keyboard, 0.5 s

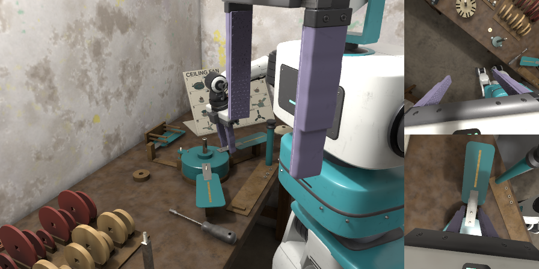R 80 548 1094, 17 98 10, 53 0 -85, 40. L 60 134 302, 0 100 0, -30 0 95, 128. Base. Camera 626, -1 41 91, 100 3 0

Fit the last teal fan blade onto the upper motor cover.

R> a3 r18 w2
